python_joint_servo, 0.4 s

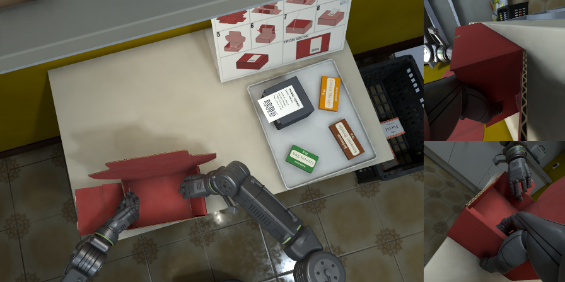R joints 74 24 -78 59 106 -65 -59, 606 -72 23, 0 0 -100, 8 100 0, 42, tips 13 15 105, 17 69 106, 3 69 106, -10 68 102, -23 64 92. L joints 56 46 -71 95 55 -19 -58, 638 129 43, 87 0 -50, 0 100 0, 0, tips 12 -35 103, 20 -44 105, 6 -44 105, -9 -36 47, -18 -35 43. Torso joints 600. Base. Camera 538 -101 1052, 20 -4 -98, -21 -98 0
right.servo_j([1.292, 0.422, -1.370, 1.035, 1.856, -1.132, -1.036])
right.gripper.move(0.042)
right.move_thumb(0.013, 0.015, 0.105)
right.move_index(0.017, 0.069, 0.106)
right.move_middle(0.003, 0.069, 0.106)
right.move_ring(-0.010, 0.068, 0.102)
right.move_little(-0.023, 0.064, 0.092)
left.servo_j([0.972, 0.807, -1.232, 1.652, 0.954, -0.334, -1.016])
left.gripper.move(0.000)
left.move_thumb(0.012, -0.035, 0.103)
left.move_index(0.020, -0.044, 0.105)
left.move_middle(0.006, -0.044, 0.105)
left.move_ring(-0.009, -0.036, 0.047)
left.move_little(-0.018, -0.035, 0.043)
torso.move(0.600)
base.move(0.000, 0.000, 0.000)

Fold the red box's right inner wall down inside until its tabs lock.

right.servo_j([1.272, 0.440, -1.339, 1.029, 1.888, -1.134, -1.077])
right.gripper.move(0.036)
right.move_thumb(0.013, 0.021, 0.105)
right.move_little(-0.023, 0.062, 0.092)
left.servo_j([0.961, 0.804, -1.230, 1.644, 0.940, -0.321, -1.018])
left.move_thumb(0.015, -0.064, 0.086)
left.move_index(0.016, -0.028, 0.097)
left.move_middle(0.003, -0.027, 0.093)
